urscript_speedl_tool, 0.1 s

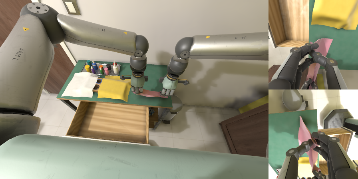R 191 535 338, 0 100 0, -10 0 -100, 1, tips 0 -8 144, 23 5 145, 0 10 147, -23 5 145. L 21 533 354, 1 100 0, 11 0 99, 0, tips 0 -2 140, 23 5 141, 0 -16 149, -23 6 141. Base. Head 5 56. Camera 1489, 0 83 56, 100 0 0

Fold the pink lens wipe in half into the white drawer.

speedl(in_tool([-0.005, 0.107, -0.024, 0.00, 0.00, 0.00]), a=5) # right
rq_move(255) # right
set_thumb([0.000, 0.000, 0.000]) # right
set_index([0.000, 0.000, 0.000]) # right
set_middle([0.000, 0.000, 0.000]) # right
set_ring([0.000, 0.000, 0.000]) # right
speedl(in_tool([0.002, -0.108, -0.023, 0.04, 0.00, 0.00]), a=5) # left
rq_move(255) # left
set_thumb([0.000, 0.000, 0.000]) # left
set_index([0.000, 0.000, 0.000]) # left
set_middle([0.000, 0.000, 0.000]) # left
set_ring([0.000, 0.000, 0.000]) # left
set_base([0.000, 0.000, 0.00])
set_head([0.00, 0.00])
